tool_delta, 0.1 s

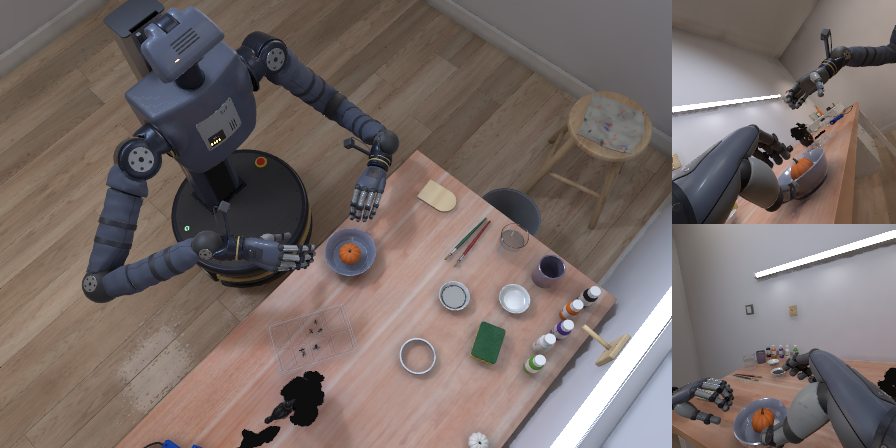R -151 1329 549, 72 57 39, 68 -45 -59, 85, tips 15 -3 124, 21 97 125, 4 97 126, -13 97 122, -27 94 107. L -5 1435 676, -26 62 -74, 21 79 58, 33, tips 15 -23 125, 21 -71 126, 4 -71 126, -13 -72 121, -28 -73 110. Camera 1505, -4 91 41, 100 4 0

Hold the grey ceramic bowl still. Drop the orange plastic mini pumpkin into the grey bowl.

R502497485500500500499t500500500i500500500m500500500r500500500l499503498 L510499452503500500517t500509500i500492500m500492500r501493501l501492500
